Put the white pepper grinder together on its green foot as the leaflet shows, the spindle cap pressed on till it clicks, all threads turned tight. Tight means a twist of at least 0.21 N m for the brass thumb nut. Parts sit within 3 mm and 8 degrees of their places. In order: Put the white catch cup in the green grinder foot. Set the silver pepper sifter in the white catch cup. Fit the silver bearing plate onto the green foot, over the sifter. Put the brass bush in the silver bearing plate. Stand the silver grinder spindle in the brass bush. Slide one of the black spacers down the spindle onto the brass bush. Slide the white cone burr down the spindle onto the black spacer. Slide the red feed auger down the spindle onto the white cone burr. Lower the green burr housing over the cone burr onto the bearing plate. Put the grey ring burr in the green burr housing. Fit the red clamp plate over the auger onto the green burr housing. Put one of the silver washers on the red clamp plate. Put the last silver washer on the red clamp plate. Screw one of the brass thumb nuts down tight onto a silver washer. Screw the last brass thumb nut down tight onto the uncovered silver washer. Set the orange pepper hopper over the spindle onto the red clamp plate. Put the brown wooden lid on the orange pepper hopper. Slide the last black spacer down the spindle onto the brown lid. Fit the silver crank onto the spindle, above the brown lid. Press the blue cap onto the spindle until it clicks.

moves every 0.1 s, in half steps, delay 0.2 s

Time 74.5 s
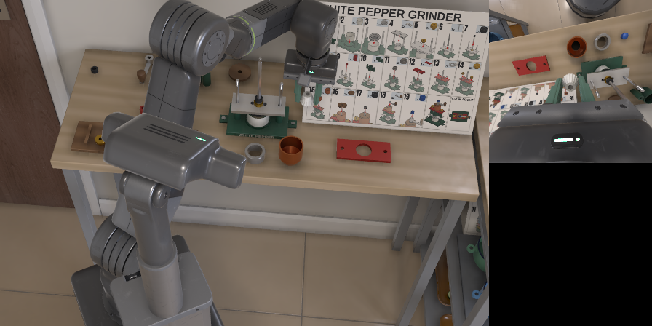C553 R537802525500600500401500516031e479701467

R455446525500494502500
R450456530500496502500
R443470535500496500500
R439480536500494500500
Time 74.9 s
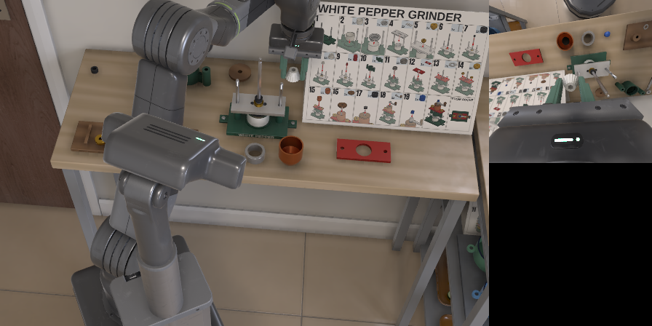C553 R529790530500600500401500512031e473698464

R443488535500494500500
R450496530
R463504520500498500500
R476504512
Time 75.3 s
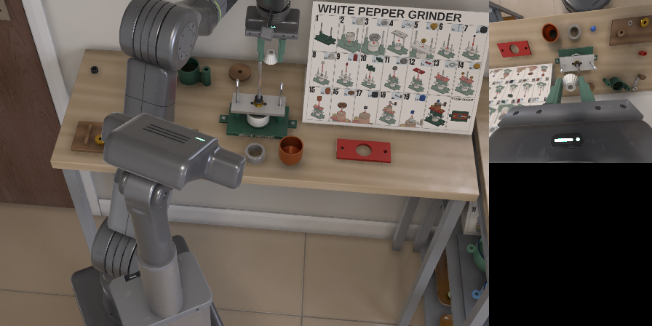C553 R515785540500600500400500508031e468697465

R488502504
R496500499
hold
hold
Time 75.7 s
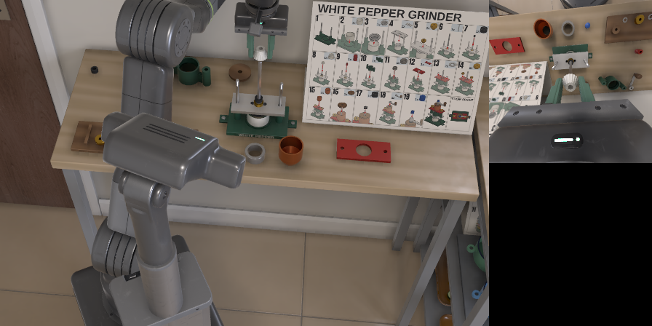C553 R511786543500600500400500508031e466698467

R500504498500498502500
R500510498
R500516498
R500518498
R500520498
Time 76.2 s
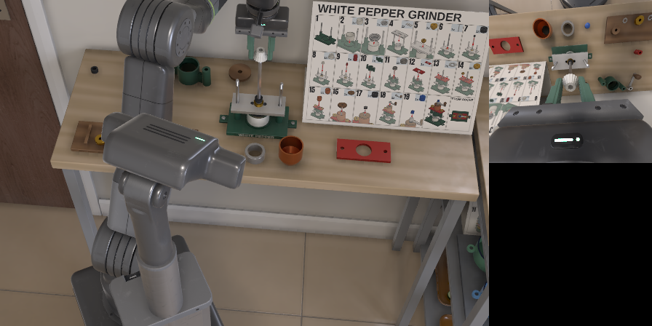C553 R511787543499600500400499507031e466698467

R498522498498500500500
R498526498490500500500
R500530498480500501500
R500534498472500502500
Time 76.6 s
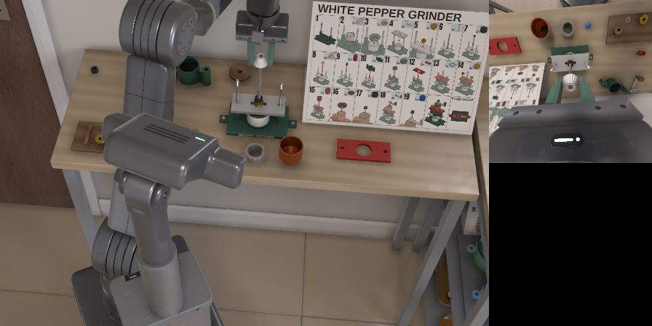C553 R511792542499600499400499507031e467699469

R500534498466500501500
R498534498466500501500
R498536498468498501500
R497538496474498502500
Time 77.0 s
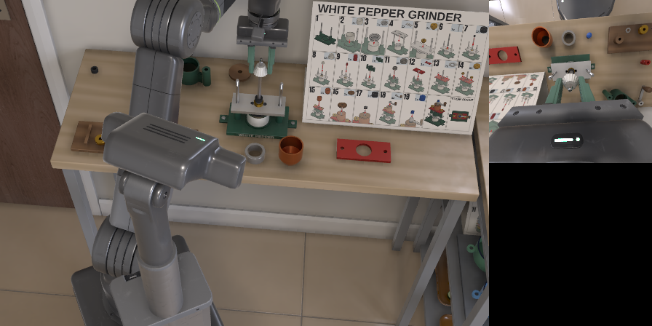C553 R511800542498598479400499507031e470706481

R497540496484500500500
R499542496
R500542498498500500500
R500542498
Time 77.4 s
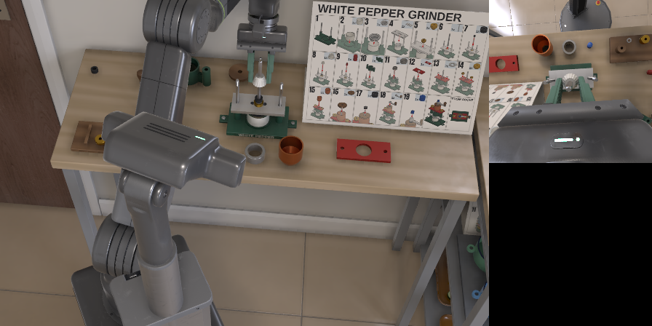C553 R511809543497592460400499506031e472715492

R500540498
R499530496
R498518498
R498508498
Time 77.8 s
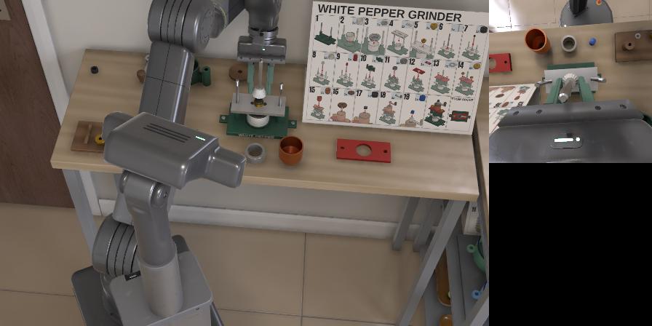C553 R511818543497591459400499506031e474719496

hold
hold
R500502498500500500511
hold
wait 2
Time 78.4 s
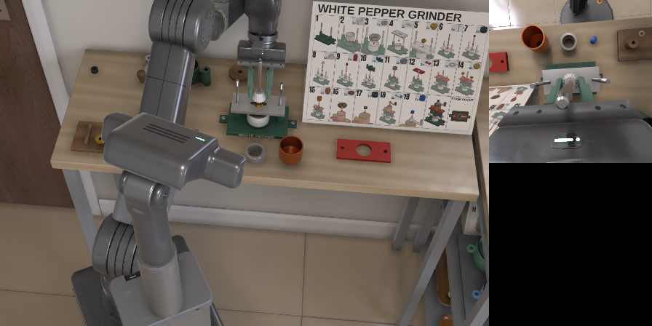C553 R511821543497591459400499506031e474720497

hold
hold
hold
hold
R497490496
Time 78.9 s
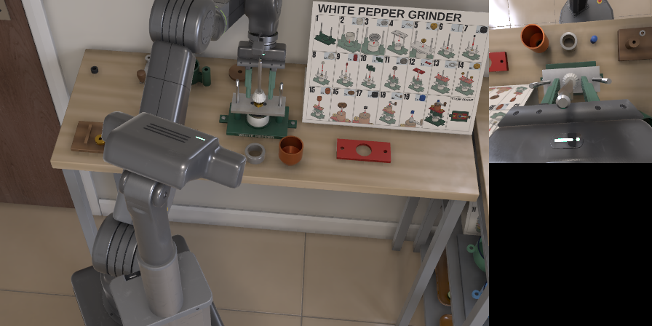C553 R511821543497591459400499506042e474720497

R497478496
R500456498
R500434498
R500412498
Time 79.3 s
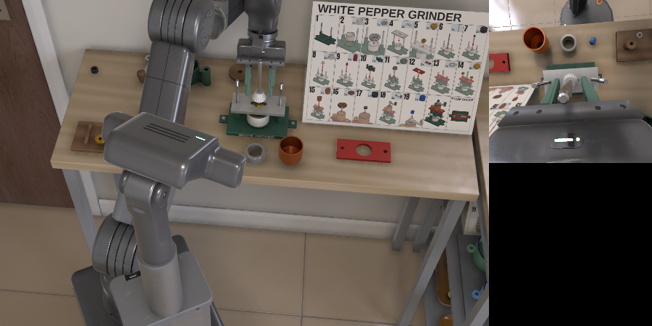C553 R511819543497591459400499506042e473719496

R499400496
R499394496
R498396498
R494406499500500500500
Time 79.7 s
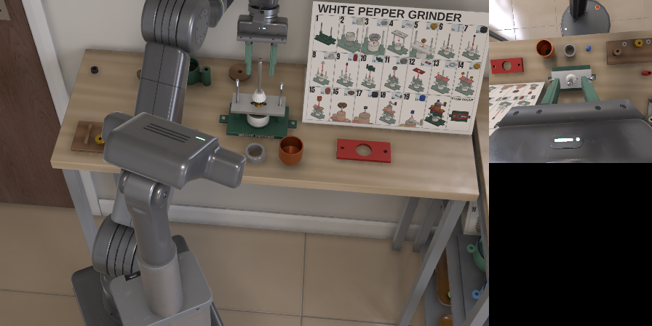C553 R511798543497591460400499506042e472714491

R486420498
R469454499
R451492499500500500491
R436530502
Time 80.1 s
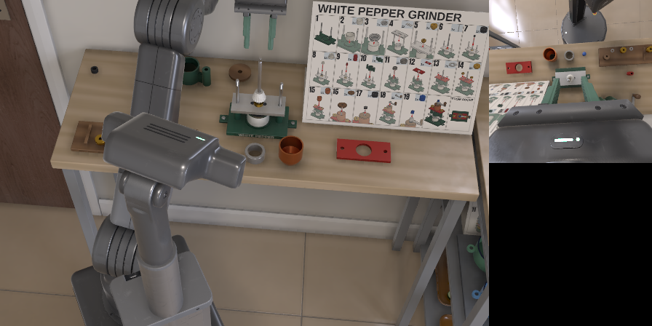C553 R509779543497592460400499507042e470709486

R423552502502502500500
R417562503
R417564501
R417566501502500500500
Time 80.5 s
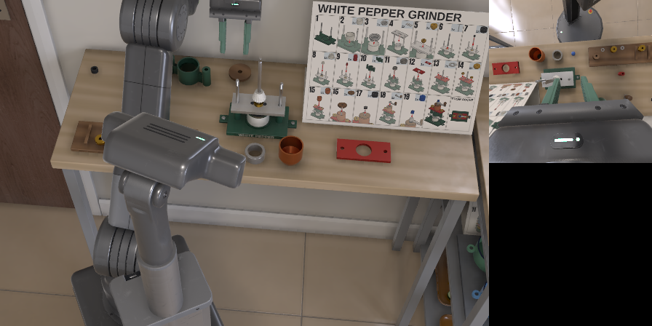C553 R494787544497592460400500507033e463707485

R417566503
R417564503
R417564503
R417564501502502502500
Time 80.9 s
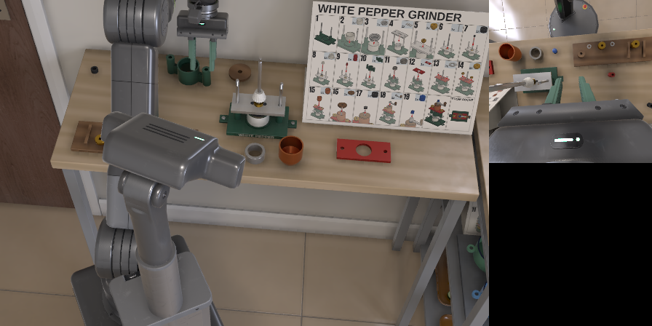C553 R476802545497592461400500507033e456708487

R417564501
R417562501502500500500
R419564502502500500500
R426562503
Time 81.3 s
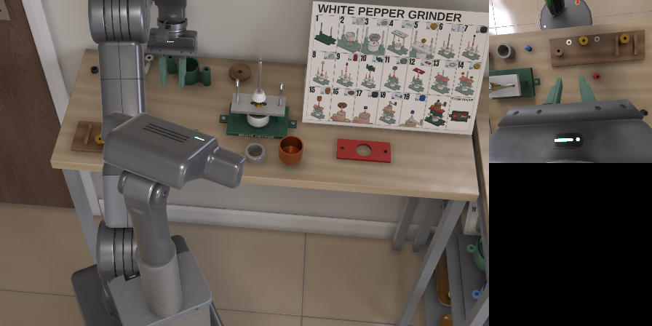C553 R459815546497592461400500508033e448712491

R436556502
R454544501
R469530499502500502500
R486516498
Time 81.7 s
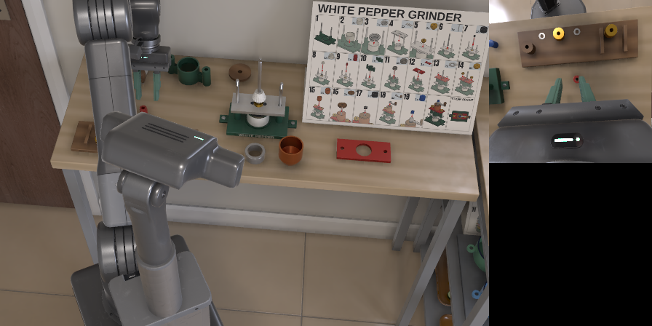C553 R442830548497592461400500508033e439718497

R496504499502500500500
hold
hold
hold
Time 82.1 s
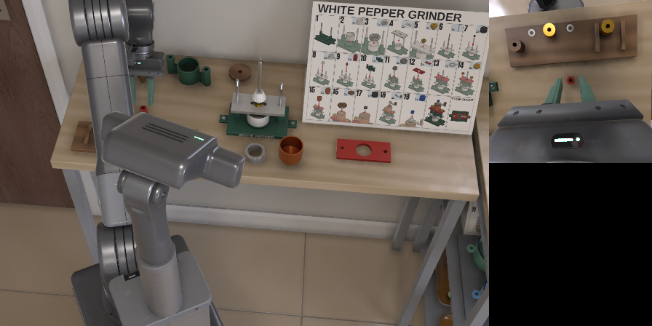C553 R439834548497593462400500508033e437719499

hold
R502498498
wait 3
R500504498
R500512498
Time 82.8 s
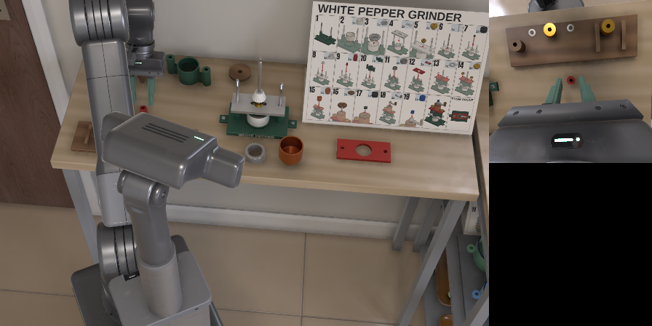C553 R439834548497593463400500508033e437719499

R500524498
R500532498500502500500
R500528498
R500518498
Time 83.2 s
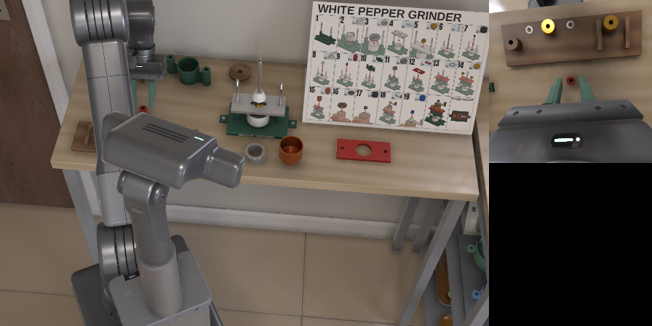C553 R439838548497593462400500508033e437721500

hold
hold
R500498498502500500468
hold
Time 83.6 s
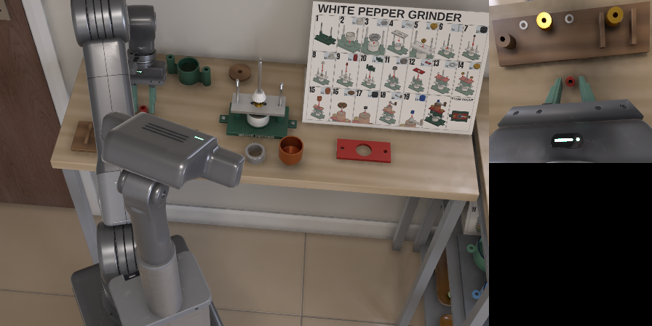C553 R439841548497593462400500509033e436723502

hold
hold
hold
hold
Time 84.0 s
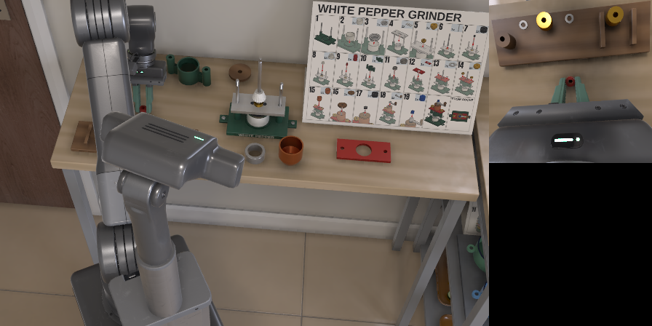C553 R439841548497593463400500509017e436723502

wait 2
R502492498
R504482497
R514464496500504500500
R528450496500508500500
R548440495500512500500
R562434495500514500500
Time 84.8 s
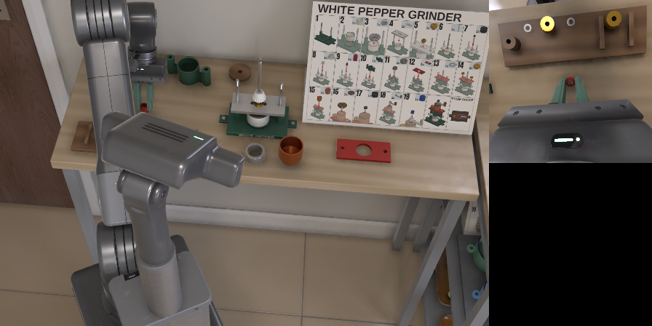C553 R441837548496593463400500510017e437721500

R574432495500514500500
R578434494500514500500
R580434494500514500500
R580434494500516498500
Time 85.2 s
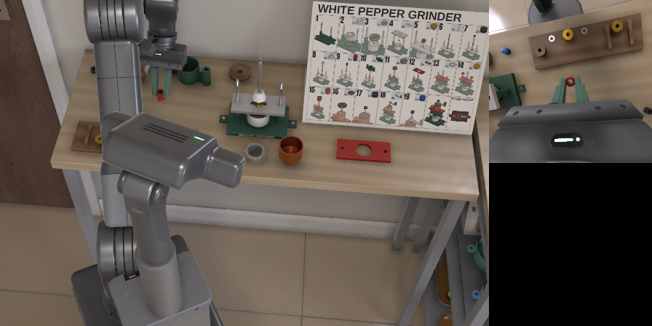C553 R454823547492593464402500520017e446714494

R580436492500516498500
R580436492500514500500
R580434494500514500500
R578434494500516500500
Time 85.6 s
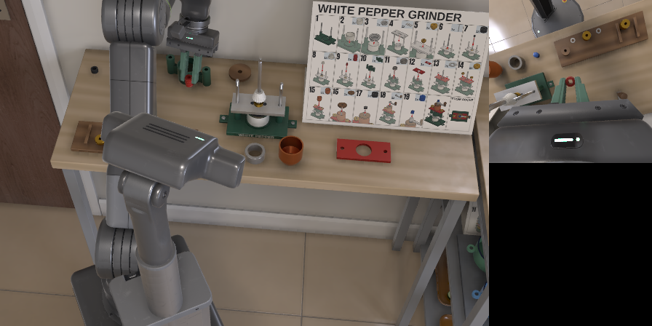C553 R470811546489593465405500530017e456709488

R578436492500516498500
R580436492500514498500
R578436494500514500500
R576440494500516500500
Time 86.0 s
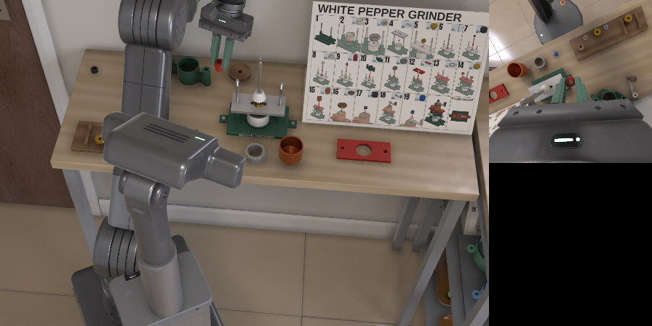C553 R490795544484593467410500543017e464707484

R566458494498514500500
R550478494500512500500
R532496495500508498500
R516506496500504498500
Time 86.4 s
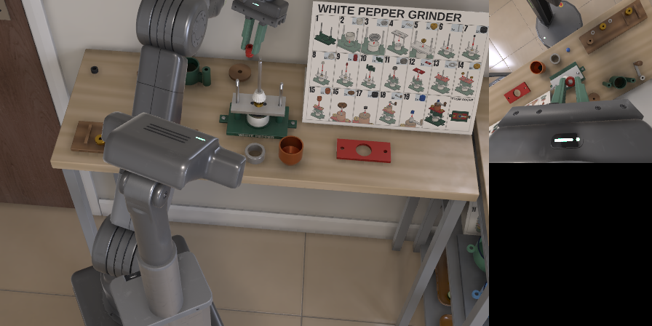C553 R507782543480593469415499553017e472708483

R504508497500502500500
hold
hold
hold
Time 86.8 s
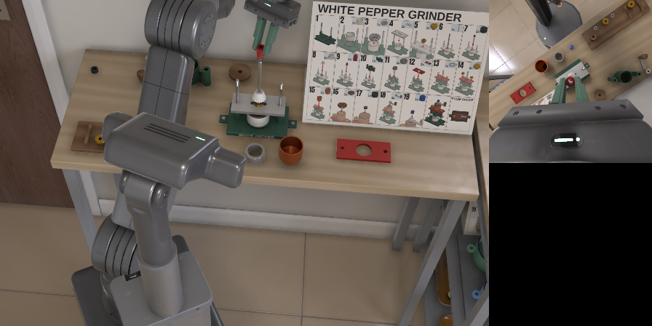C553 R511783543479593470417500556017e475709484

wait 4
R497504496500496500500
R499510496502494500500
R500516498502494498500
R500518498
R497522496500498500500
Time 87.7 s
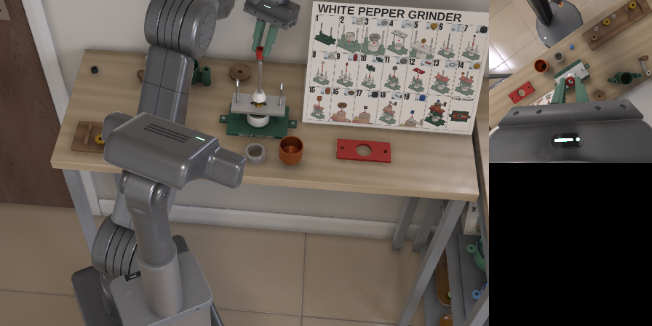C553 R511784543480593469416500554017e474709484

R499526496
R500538498
R498550498
R498560498
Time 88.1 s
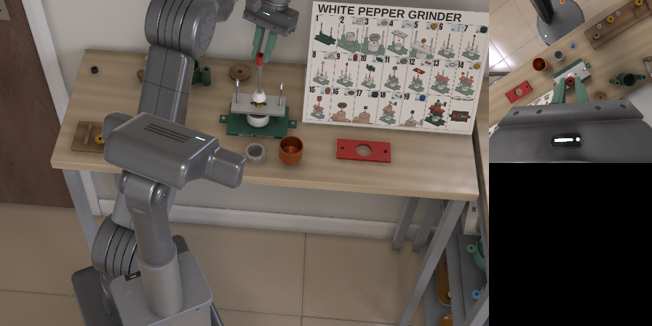C553 R511789543481593469415500553017e475710485

R500564498
R500562498
R499556496
R499540496
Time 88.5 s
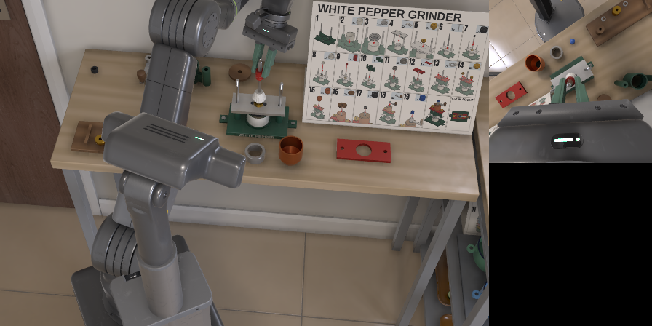C553 R511803543481593469415500553017e476713488

R500522498
R498510498
hold
hold
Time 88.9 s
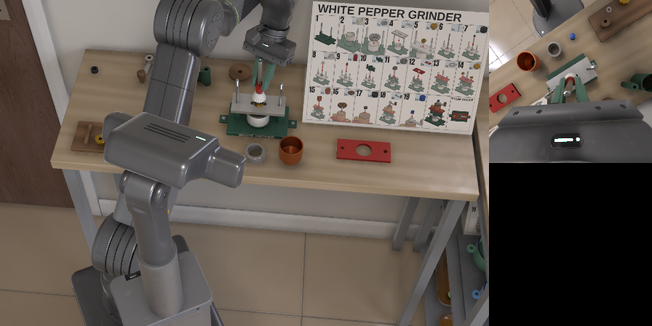C553 R511812543481593469415500553017e477716491

R500498498500500500510
hold
hold
hold
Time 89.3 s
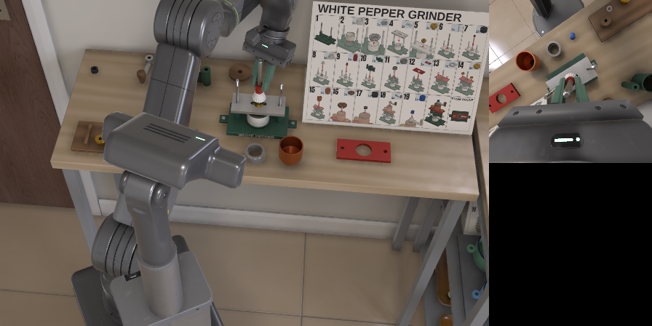C553 R511813543481593469415500553017e477716491

hold
hold
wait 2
R497490496
R497480496
